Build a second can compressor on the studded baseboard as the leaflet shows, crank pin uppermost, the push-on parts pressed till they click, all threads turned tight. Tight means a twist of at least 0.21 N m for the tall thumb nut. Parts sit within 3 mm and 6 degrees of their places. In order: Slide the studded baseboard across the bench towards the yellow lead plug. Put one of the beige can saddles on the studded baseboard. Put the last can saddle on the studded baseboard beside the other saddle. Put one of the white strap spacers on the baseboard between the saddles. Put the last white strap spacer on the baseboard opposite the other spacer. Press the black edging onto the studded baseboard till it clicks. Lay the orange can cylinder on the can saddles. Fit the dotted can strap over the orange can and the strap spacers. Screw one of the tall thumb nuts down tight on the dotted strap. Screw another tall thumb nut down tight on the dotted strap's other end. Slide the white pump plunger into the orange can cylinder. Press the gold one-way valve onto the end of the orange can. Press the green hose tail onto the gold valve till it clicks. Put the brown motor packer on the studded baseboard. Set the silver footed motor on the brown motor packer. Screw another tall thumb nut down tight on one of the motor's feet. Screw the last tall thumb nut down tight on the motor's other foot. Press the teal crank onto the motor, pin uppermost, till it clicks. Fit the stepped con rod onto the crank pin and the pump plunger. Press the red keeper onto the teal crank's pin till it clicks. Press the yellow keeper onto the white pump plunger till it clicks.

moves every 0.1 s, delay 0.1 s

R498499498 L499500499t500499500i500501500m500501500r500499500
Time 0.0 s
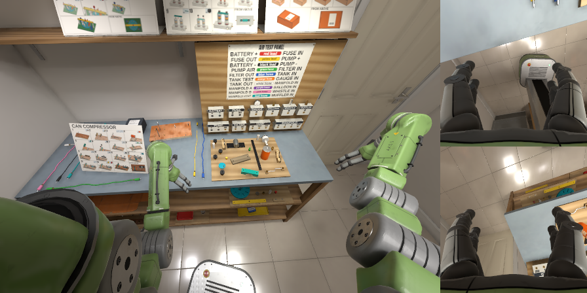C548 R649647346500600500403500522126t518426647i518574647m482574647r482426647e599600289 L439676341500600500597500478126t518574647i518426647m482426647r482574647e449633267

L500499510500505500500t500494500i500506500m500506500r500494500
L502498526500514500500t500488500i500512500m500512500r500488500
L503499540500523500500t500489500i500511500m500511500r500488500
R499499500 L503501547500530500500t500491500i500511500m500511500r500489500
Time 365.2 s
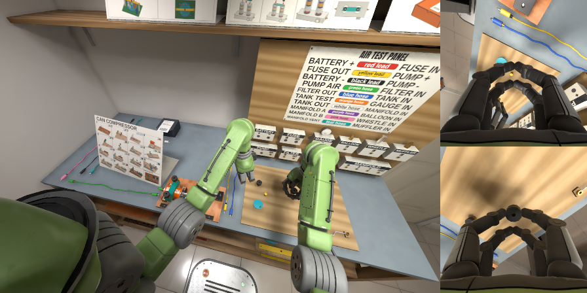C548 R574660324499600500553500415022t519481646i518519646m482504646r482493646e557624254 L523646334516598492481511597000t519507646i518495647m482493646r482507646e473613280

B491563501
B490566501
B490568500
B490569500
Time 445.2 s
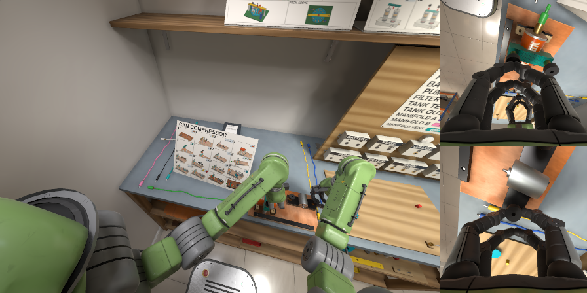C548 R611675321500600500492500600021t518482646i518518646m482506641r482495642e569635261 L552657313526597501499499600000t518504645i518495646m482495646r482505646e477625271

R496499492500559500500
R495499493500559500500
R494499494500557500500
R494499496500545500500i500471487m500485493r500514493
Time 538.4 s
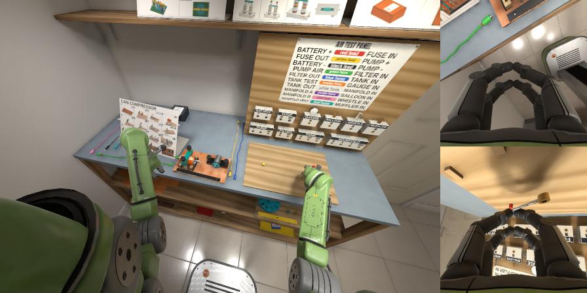C548 R612670358545566560414513549000t518492647i518508647m482506646r482493646e555635249 L421659348496599511573510432000t518505646i518492645m482493646r482506646e445626273

R444491528490475486500
R443493525490475486500
R441494522491474486500i500494498m500495498r500505498
R440494520491473486500i500493497
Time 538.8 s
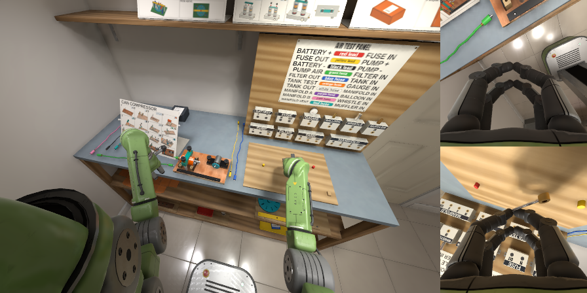C548 R589668371536568564408537513000t518492646i518508647m482506646r482494646e552632255 L421660348496599511573510432000t518505646i518492645m482493646r482506646e445627273

R440496516492473485500t500505498i500492497m500493497r500506497
R439496514493472484500t500506498i500491496r500507497
R438498511493472484500
R438497509494472484500
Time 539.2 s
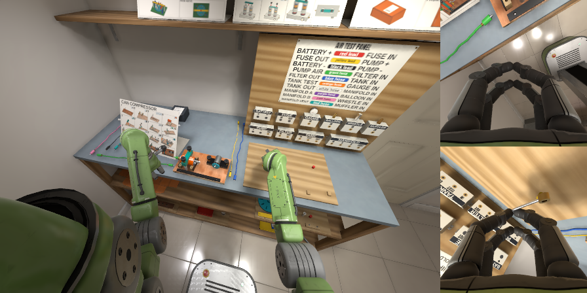C548 R563666379526569568422556472000t518493647i518508647m482506646r482494646e547630259 L421660348496599511573510432000t518505646i518492645m482493646r482506646e445627273

R437498505494471483500
R438499502495471482500
R438500499496470482500
R438501497497470482500
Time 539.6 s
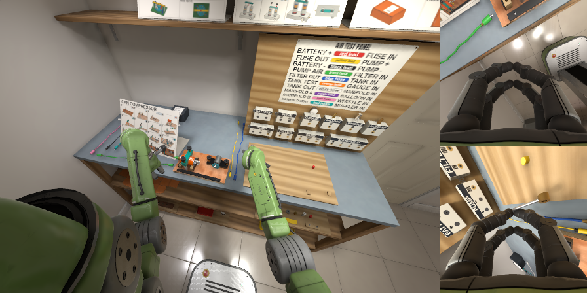C548 R536665382515570570457568441000t518493647i518508647m482506646r482494646e541628262 L421660348496599511573510432000t518505646i518492645m482493646r482506646e445627273

R439501494499470482500
R439502491500470481500
R441504488500470481500
R441505486501470481500
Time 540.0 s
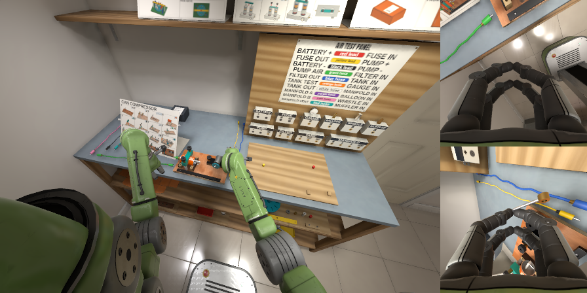C548 R509666380504569572506572431000t518493647i518508647m482506646r482494646e535627263 L421660348496599511573510432000t518505646i518492645m482493646r482506646e445627273

R442508482502470481500
R445510480503470481500
R451518476504471482500
R459524475504474484500
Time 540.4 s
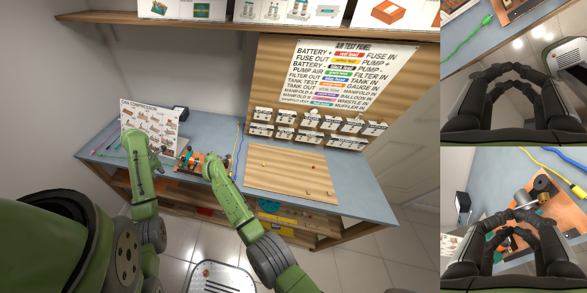C548 R484670373492568573554564446000t518493647i518508647m482506646r482494646e529627261 L421660348496599511573510432000t518505646i518492645m482493646r482506646e445627273

R478529482503482489500
R494526492502490494500
R502517497
R503506499t501504498i500494498m500495498r500504498
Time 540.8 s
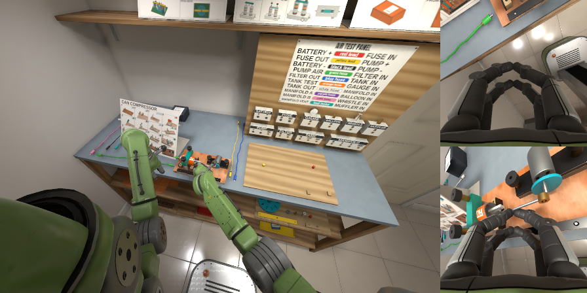C548 R472681366484567572577554466000t518493647i518508647m482506646r482494646e527630259 L421660348496599511573510432000t518505646i518492645m482493646r482506646e445627273

R502500499500499501500t501503498i500495498m500496498
hold
Rr500504499
hold
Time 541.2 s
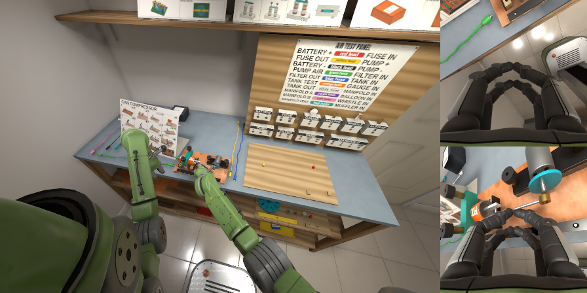C548 R473683366483567572578554468000t519492646i518508647m482506646r482494646e528630258 L421660348496599511573510432000t518505646i518492645m482493646r482506646e445627273

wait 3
R501499499
hold
hold
R501498498501504499500
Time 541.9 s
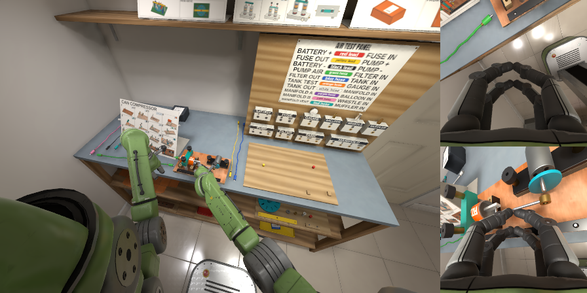C548 R473682366483567572578554468000t519492646i518508647m482506646r482494646e528630258 L421660348496599511573510432000t518505646i518492645m482493646r482506646e445627273

R501499498502508498500
R500499497502510498500
R500500497501509499500
R500498498501506500500
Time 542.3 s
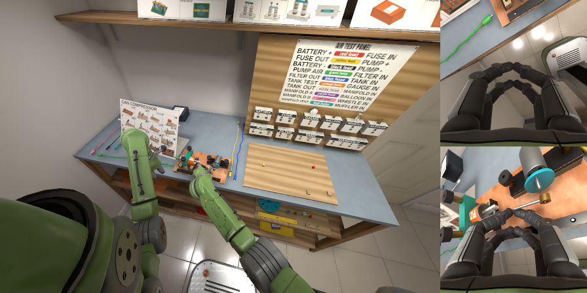C548 R473682366492566575575553461000t519492646i518508647m482506646r482494646e526630259 L421660348496599511573510432000t518505646i518492645m482493646r482506646e445627273

hold
R501499499
Rt499504499i501494498
R501500500i501494498
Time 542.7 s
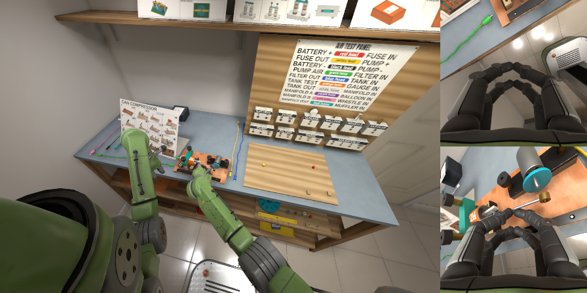C548 R473682366495566575573554458000t519492646i518508647m482506646r482494646e524630259 L421660348496599511573510432000t518505646i518492645m482493646r482506646e445627273

Ri501494498
R500499500i501494497
R499499500i501494497
Ri501494497
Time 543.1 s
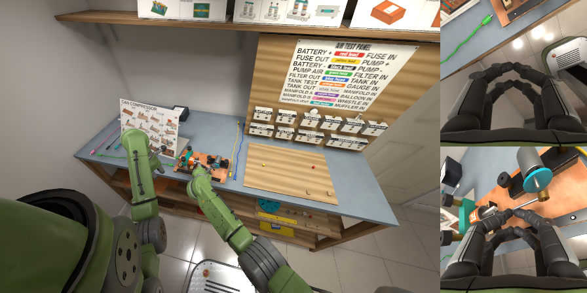C548 R473682366495566575573554458000t518492647i518508647m482506646r482494646e524630259 L421660348496599511573510432000t518505646i518492645m482493646r482506646e445627273

R500498499i501495498
R501497499i501495498
R502497499i501494498
R503499499i501494498
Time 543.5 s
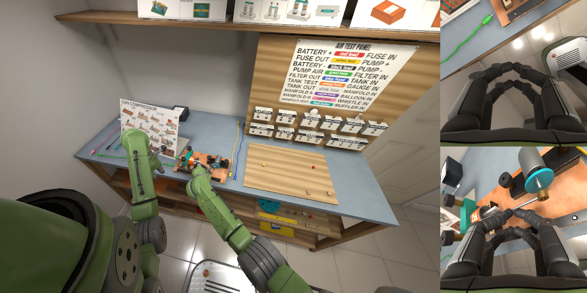C548 R473682366495566575573554458000t518492647i518508647m482506646r482494646e524630260 L421660348496599511573510432000t518505646i518492645m482493646r482506646e445627273

Ri501494497
R502500499i501494497
R502500500i501494497
Ri501495498
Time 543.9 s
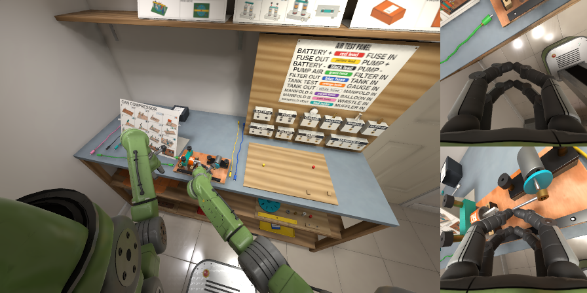C548 R473682367495566575573554458000t518492647i518508646m482506646r482494646e524630259 L421660348496599511573510432000t518505646i518492645m482493646r482506646e445627273

R501500500i501495498
R500501500
R499500500
hold
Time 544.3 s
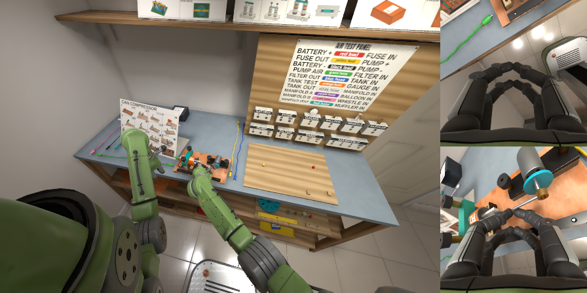C548 R473683367495566575573554458000t518492647i518508646m482506646r482494646e524630260 L421660348496599511573510432000t518505646i518492645m482493646r482506646e445627273

R500498499
R501498499
R502498499
hold
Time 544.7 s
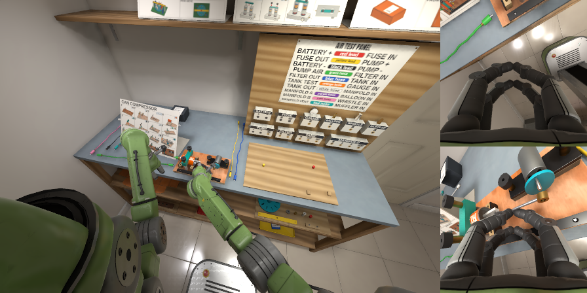C548 R473682367495566575573554458000t518492647i518508646m482506646r482494646e524630260 L421660348496599511573510432000t518505646i518492645m482493646r482506646e445627273

hold
hold
R501500500500499501500
R501500501501499502500
R501500501501499503500
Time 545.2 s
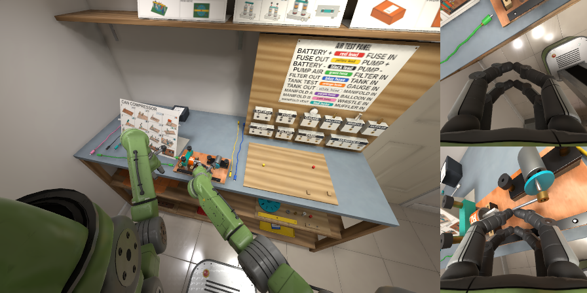C548 R473683368494566575573554459000t518492647i518508646m482506646r482494646e524630260 L421660348496599511573510432000t518505646i518492645m482493646r482506646e445627273

R501500501501499504500
R501500500
hold
hold
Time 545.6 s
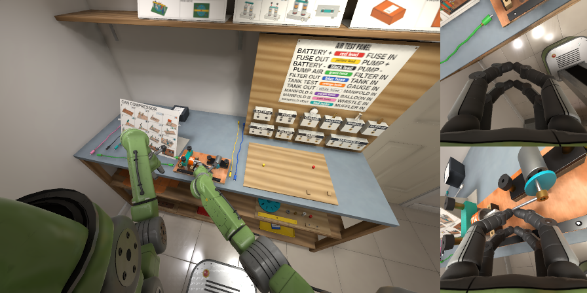C548 R473683368491564576571557460000t518492647i518508646m482506646r482494646e525631260 L421660348496599511573510432000t518505646i518492645m482493646r482506646e445627273

hold
hold
hold
hold
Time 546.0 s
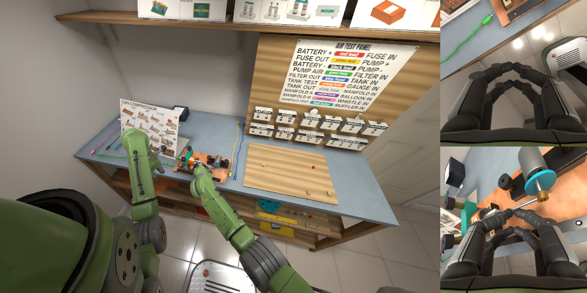C548 R473683368491564576571557460000t518492647i518508646m482506646r482494646e525631260 L421660348496599511573510432000t518505646i518492645m482493646r482506646e445627273

R501499499500499501500
R501499500500498501500
R502499500500498501500
R502499499500498501500
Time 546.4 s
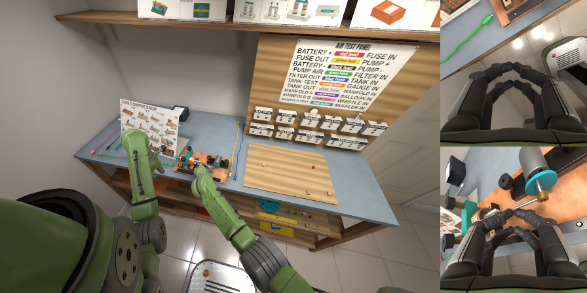C548 R473683369489564576572558461000t518492647i518508646m482506646r482494646e526631260 L421660348496599511573510432000t518505646i518492645m482493646r482506646e445627273

R502499499
R501499499500499501500
hold
R501499500500499500500
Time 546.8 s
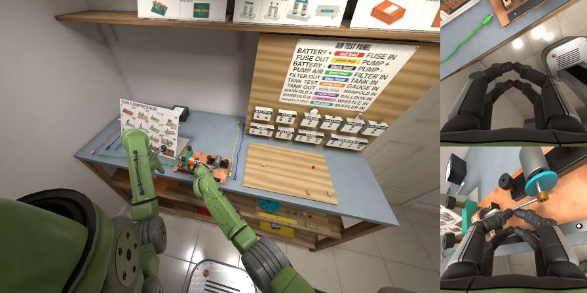C548 R473683368487565575572559462000t518492647i518508646m482506646r482494646e527631259 L421660348496599511573510432000t518505646i518492645m482493646r482506646e445627273

R501499500500499500500
R500499499500499500500
R500499499499499500500
R501499499499499499500
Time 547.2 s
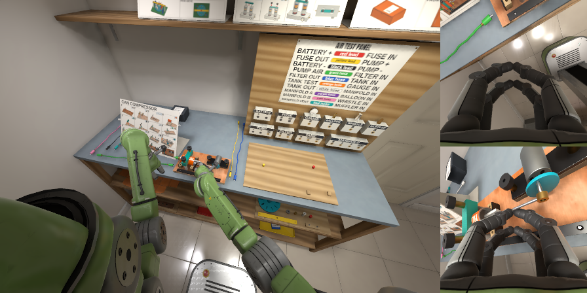C548 R473683369486565575572558463000t518492647i518508646m482506646r482494646e527631259 L421660348496599511573510432000t518505646i518492645m482493646r482506646e445627273

R501498499500499499500
R501498499500499499500
R502499499500499500500
R502499499500499501500
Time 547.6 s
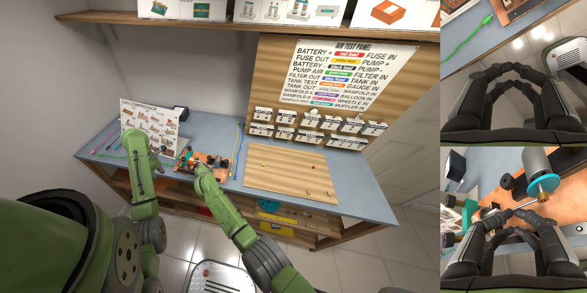C548 R474683369486566574574557464000t518492647i518508646m482506646r482494646e527631260 L421660348496599511573510432000t518505646i518492645m482493646r482506646e445627273

R502499499500498501500
R501499499
R501500499
hold
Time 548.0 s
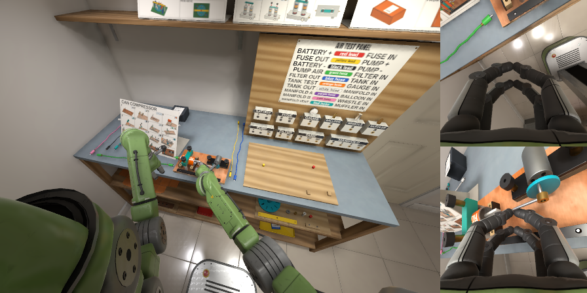C548 R474683369484566574574558465000t518492647i518508646m482506646r482494646e528631259 L421660348496599511573510432000t518505646i518492645m482493646r482506646e445627273

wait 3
R501499499
R501499499501500500500
R501499500
hold
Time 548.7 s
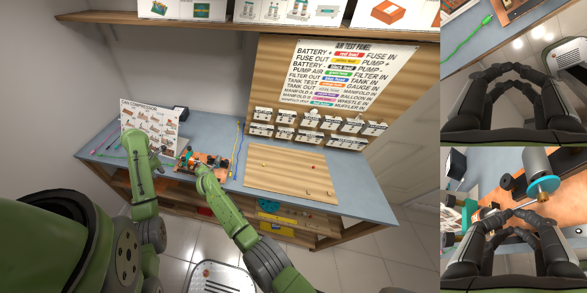C548 R474683369484565574574558465000t518492647i518508646m482506646r482494646e528631259 L421660348496599511573510432000t518505646i518492645m482493646r482506646e445627273

hold
R500499500
R500500500
R501500499
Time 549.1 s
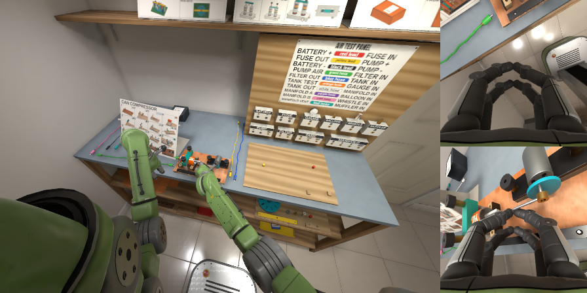C548 R474683369484565574574558466000t518492647i518508646m482506646r482494646e527631260 L421660348496599511573510432000t518505646i518492645m482493646r482506646e445627273

R502500499
R502498499
hold
R501498500
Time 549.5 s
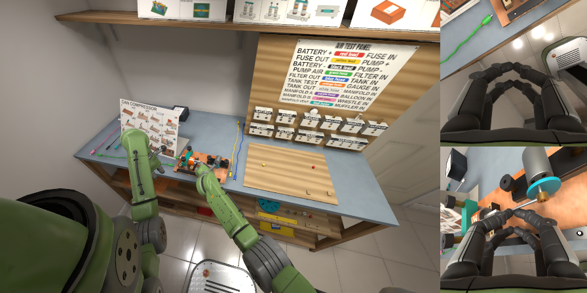C548 R474683370484565574574558466000t518492647i518508647m482506646r482494646e528631260 L421660348496599511573510432000t518505646i518492645m482493646r482506646e445627273

hold
R500499500
hold
R500500500
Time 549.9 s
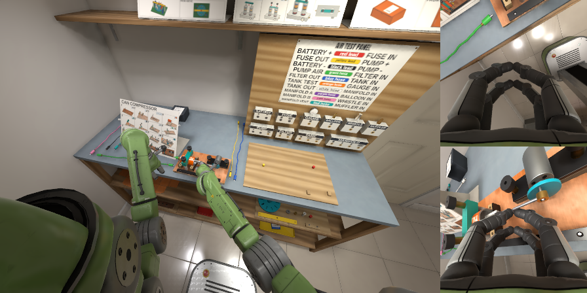C548 R474683370484565574574558465000t518492647i518508647m482506646r482494646e527631260 L421660348496599511573510432000t518505646i518492645m482493646r482506646e445627273

R501500500
R502499500
R502498500
R502498500
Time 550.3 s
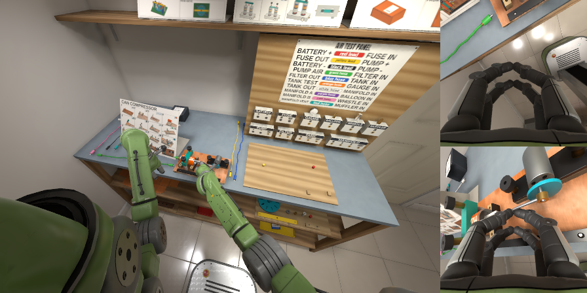C548 R474683370484565574574558466000t518493647i518508647m482506646r482494646e527631260 L421660348496599511573510432000t518505646i518492645m482493646r482506646e445627273

R501498500
R500498500
R500499500
R500500500
